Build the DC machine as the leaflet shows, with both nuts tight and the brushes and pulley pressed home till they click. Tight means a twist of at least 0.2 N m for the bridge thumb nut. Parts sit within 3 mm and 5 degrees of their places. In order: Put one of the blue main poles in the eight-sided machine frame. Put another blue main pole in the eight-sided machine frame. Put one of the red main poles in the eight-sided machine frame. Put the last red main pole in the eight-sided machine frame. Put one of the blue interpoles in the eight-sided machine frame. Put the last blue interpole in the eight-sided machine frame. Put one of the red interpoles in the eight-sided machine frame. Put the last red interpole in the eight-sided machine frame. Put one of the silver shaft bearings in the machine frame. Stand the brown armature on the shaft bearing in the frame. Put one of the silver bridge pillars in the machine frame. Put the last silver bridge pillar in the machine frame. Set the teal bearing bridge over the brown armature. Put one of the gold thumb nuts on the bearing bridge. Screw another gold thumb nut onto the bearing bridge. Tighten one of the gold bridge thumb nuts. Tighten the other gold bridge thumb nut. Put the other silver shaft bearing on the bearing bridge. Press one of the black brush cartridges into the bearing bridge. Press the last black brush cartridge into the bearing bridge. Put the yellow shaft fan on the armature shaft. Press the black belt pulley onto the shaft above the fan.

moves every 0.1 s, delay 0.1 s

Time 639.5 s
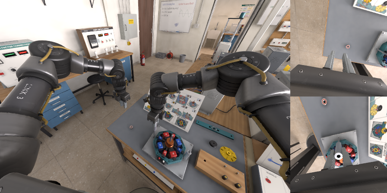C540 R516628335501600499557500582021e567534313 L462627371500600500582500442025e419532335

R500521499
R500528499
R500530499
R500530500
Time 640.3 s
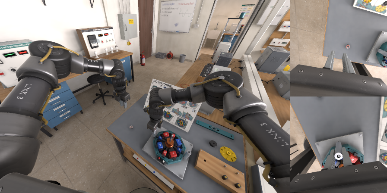C540 R516652335501600499557500582021e565551315 L462627371500600500582500442025e419532335

R500514500
R500506499
hold
hold
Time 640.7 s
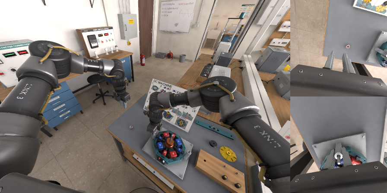C540 R516655335501600499557500582021e564554315 L462627371500600500582500442025e419532335

R500501500500500500513
hold
hold
hold
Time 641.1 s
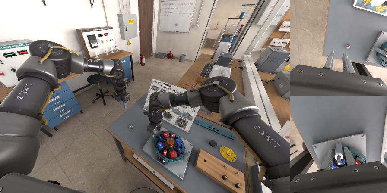C540 R516656335501600499557500582034e564554315 L462627371500600500582500442025e419532335

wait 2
R500492500
R500483499
R501475499
R500472499e502476498
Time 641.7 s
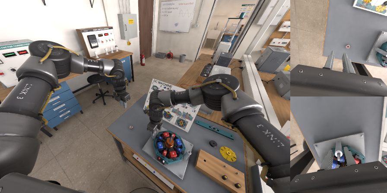C540 R516651335501600499557500582034e565552315 L463627371500600500582500442025e419532335

R500469500
R501469500
R508470501
R517473503500500500526
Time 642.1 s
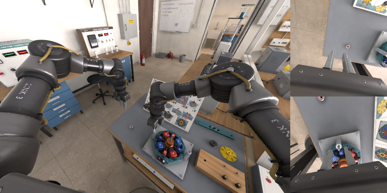C540 R518637335501600500557500582034e568540314 L463627371500600500582500442025e419531335

R530481505
R542491507
R551498508
R553499509
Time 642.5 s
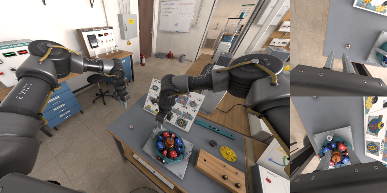C540 R530632337501600500557500582057e577535313 L463627371500600500582500442025e419531335

R554500509500499500500
R554500509
R554500509
R554499509
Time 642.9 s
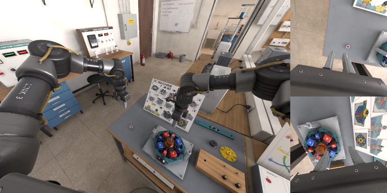C540 R552632341500600500556500583060e594535309 L462627371500600500582500442025e419531335

R554499509e531494486
R554499509500499500500
R554499509
R554500509
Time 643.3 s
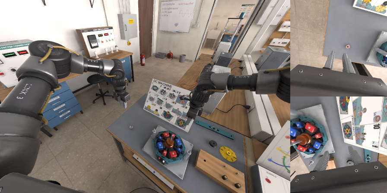C540 R577632345500600500556500583060e610534302 L463627371500600500582500442025e419532335

R554500510e524506487
R554500509e523509488
R554500509500499500500e520509489
R554500509e516509491
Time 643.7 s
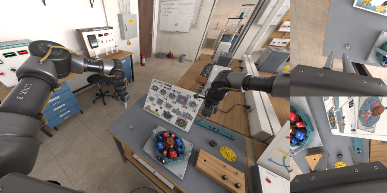C540 R597632348500600500555500583060e617536297 L462627371500600500582500442025e419532335

R553503509e513512493
R552507509
R551515509e505520500
R549521509501499499500e500526504
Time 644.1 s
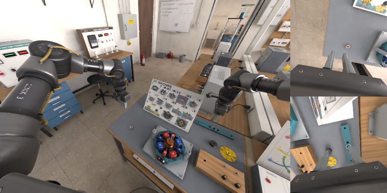C540 R619634352499600500555501584060e623540295 L462627371500600500582500442025e419532335

R542527507e498530505
R534528506e493532507
R522526504
R510519503
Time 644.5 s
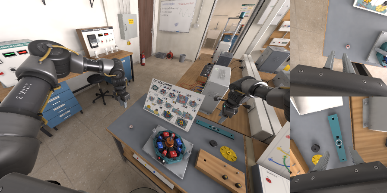C540 R635644354500600500554500584060e621552297 L462626371500600500582500442025e419532335

R503512501
hold
hold
hold
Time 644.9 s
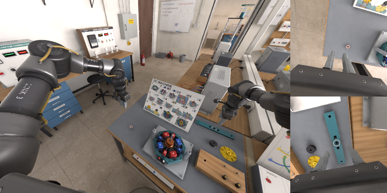C540 R637649355500600500554500584060e620557299 L462627371500600500582500442025e419531335

R500502500 L500502500
R500508500e499509501 L500509500e501507500
R499517500e499518501 L500518500e501515500
R499525500e499524501 L500525500e500522500
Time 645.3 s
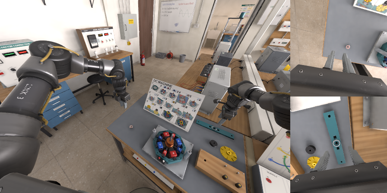C540 R637649355500600500554500584060e620557299 L463628371500600500582500442025e419531336

R500526500e499525501 L500525500e500524500
R500524500e499523501 L500524500e499523500
R500519500e500519500 L500519500e499520500
R499513500e501515500 L500513499e499515499
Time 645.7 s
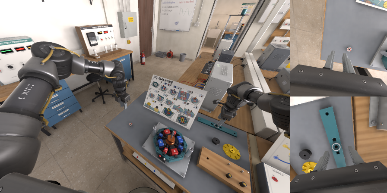C540 R637651355500600500554500584060e619559299 L462629371500600500582500442025e419533336

R500505500e501508499 Le499508498
hold
L500499500
hold
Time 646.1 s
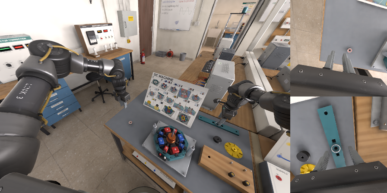C540 R637649355500600500554500584060e620557299 L463627371500600500582500442025e419531335

hold
R499506498
R498511495
R497516494
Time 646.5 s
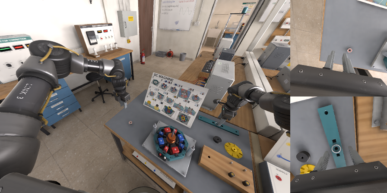C540 R636651354500600500554500584060e620558298 L463627371500600500582500442025e419531335

R498516495500500501500
R498516497
R499514498
R499508500
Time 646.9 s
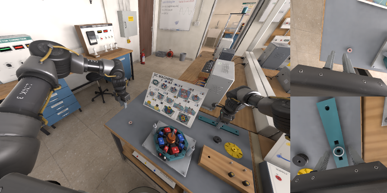C540 R635657353499600500554500584060e621561297 L463627371500600500582500442025e419531335

hold
hold
R500500499500500500460
R500500499500500500460
R500500500500500500460
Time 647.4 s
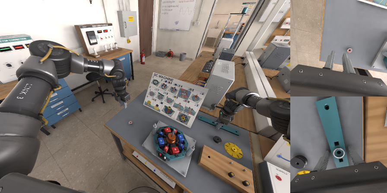C540 R635658353499600500554500584060e621563298 L463627371500600500582500442025e419532335

R500499500500500500460
R500500500500500500460
R500500500500500500490
R500500500500500500490
R500500500500500500490
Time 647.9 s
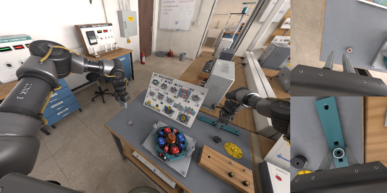C540 R635658353499600500554500584042e621563298 L463627371500600500582500442025e419532335

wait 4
R500491500
R498482499
R493470495
R485465487
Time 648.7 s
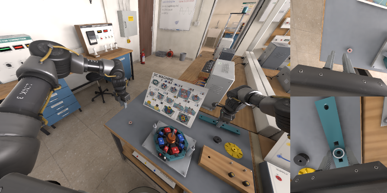C540 R635654352500600500554500584042e622560297 L462627371500600500582500442025e419531335

R479466476
R475473466
R474477459
R473478456499501500500
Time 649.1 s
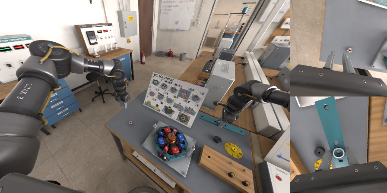C540 R626642342500600501554499584042e632550288 L463627371500600500582500442025e419532335

R472479455
R472479455e517485475
R473479457e512480479
R472479460499501501500e508479483
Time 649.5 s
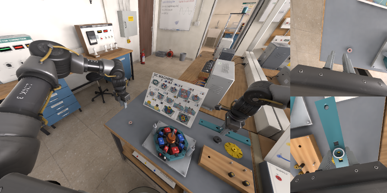C540 R615633324501600501555499584042e642543276 L462627371500600500582500442025e419531335

R470479465e504483489
R468480469e499482495
R466479475e492476502
R464479480e487476508
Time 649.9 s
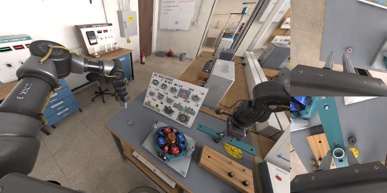C540 R603625311500600501555500583042e644536271 L462627371500600500582500442025e419531335

R461479488499501500500e484478514
R459479493e479481519
R457479501e475481523
R455480505e469480526
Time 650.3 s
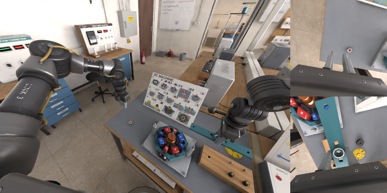C540 R588617306500600500556500583042e637527276 L462627371500600500582500442025e419531335

R452480511500501501500e464480527
R450482514e460483528
R449485517e456488529
R448488519e454489528
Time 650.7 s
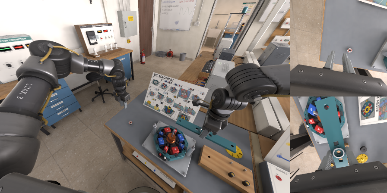C540 R568609311500600500557500582042e623519287 L463627371500600500582500442025e419532335

R446490519e452491526
R448493516e453494523
R456501510
R467509504500501500500
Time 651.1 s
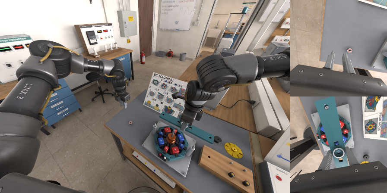C540 R547606318499600500557501582042e604516298 L463627371500600500582500442025e419531335

R481515501
R492516499
R498511499
hold
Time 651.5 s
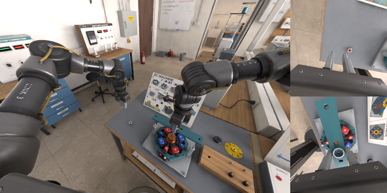C540 R539612319500600499558501582042e595520303 L463627371500600500582500442025e419531335

hold
hold
hold
R501502500
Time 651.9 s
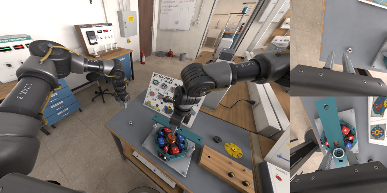C540 R539613319499600500558501582042e594520304 L463627371500600500582500442025e419531335

R501506500
R500510500501500500500
R500512500
R500515499
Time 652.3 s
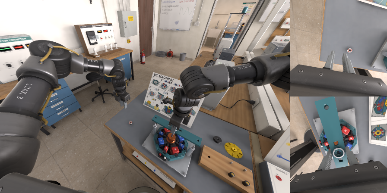C540 R539617319499600501558500582042e594523305 L463627371500600500582500442025e419531335

R500518499
R500519500
R500518500
R500514500
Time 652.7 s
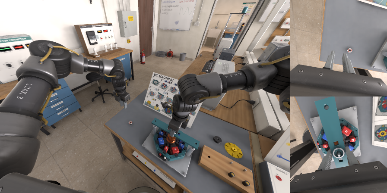C540 R539623319499600500558500582042e594528307 L463627371500600500582500442025e419531335

R500510499
R500507500
R500508499
R500510499
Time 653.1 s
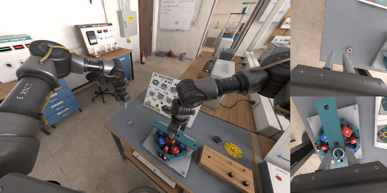C540 R540628319500600500558500582042e594532308 L463627371500600500582500442025e419531335

R500511500e497506502
R500510500e497505502
R500507500
R500503499
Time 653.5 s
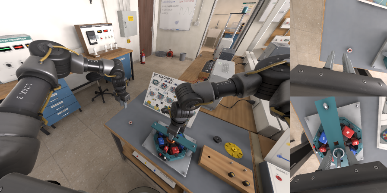C540 R539633319500600500558500582042e593535309 L463627371500600500582500442025e419532335

hold
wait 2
R500501500500500500512
hold
hold
